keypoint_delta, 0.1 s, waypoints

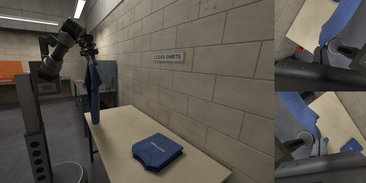R -395 18 1178, 7 93 36, 99 -11 11, 3. L -541 17 1437, 34 93 -12, -63 13 -77, 4. Base. Camera 722, 0 24 97, 100 -2 0

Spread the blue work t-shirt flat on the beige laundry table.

R503500501494501500503500501 L503501502497500496502499503 B457500501
